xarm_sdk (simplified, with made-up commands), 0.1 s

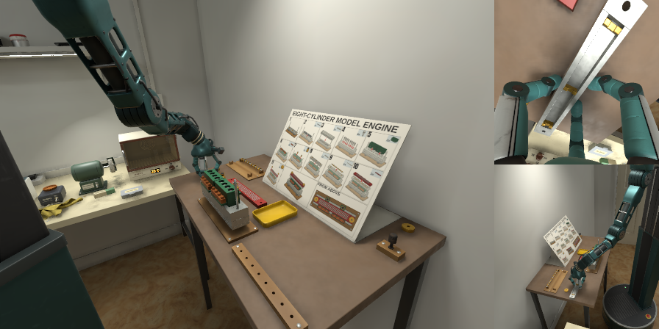R 536 97 19, 0 0 -100, -80 60 0, 39, tips 0 -33 153, 22 13 151, -22 13 151. Base. Camera -180 -417 395, 85 39 -37, 39 -92 -7
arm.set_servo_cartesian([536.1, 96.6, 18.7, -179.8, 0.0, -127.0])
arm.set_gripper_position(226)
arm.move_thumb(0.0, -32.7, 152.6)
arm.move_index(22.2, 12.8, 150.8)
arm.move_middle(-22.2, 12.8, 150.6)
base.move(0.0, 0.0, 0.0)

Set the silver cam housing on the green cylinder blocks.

arm.set_servo_cartesian([536.1, 96.7, 31.6, -179.8, 0.0, -127.0])
arm.set_gripper_position(136)
arm.move_thumb(0.0, -18.2, 148.1)
arm.move_index(12.3, 6.9, 146.9)
arm.move_middle(-13.3, 7.9, 146.7)
base.move(0.1, 0.0, 0.0)
